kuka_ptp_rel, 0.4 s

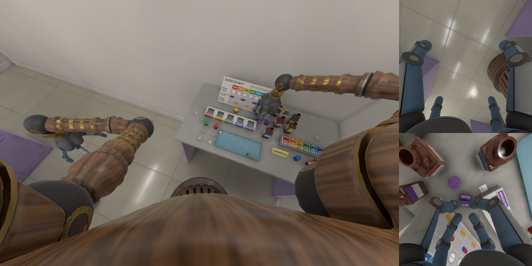R joints 67 91 -124 102 84 -57 -42, 589 -470 72, -1 0 -100, 21 98 0, 31, tips 0 -25 179, 25 0 179, 0 26 179, -26 0 179. L joints -7 47 87 104 -48 -102 42, 437 651 72, 0 0 -100, 69 -73 0, 195, tips 0 110 179, 110 0 179, 0 -110 179, -110 0 179. Torso joints 423. Camera 99 -6 846, 44 -3 -90, -8 -100 0

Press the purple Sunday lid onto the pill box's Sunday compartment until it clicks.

R: PTP_REL {A1 -1.08, A2 -3.04, A3 -2.12, A4 -2.88, A5 -2.33, A6 2.08, A7 1.30}
R: GRIP(30.9)
L: PTP_REL {A1 0.05, A2 0.03, A3 -0.04, A4 0.07, A5 -0.03, A6 -0.09, A7 -0.08}
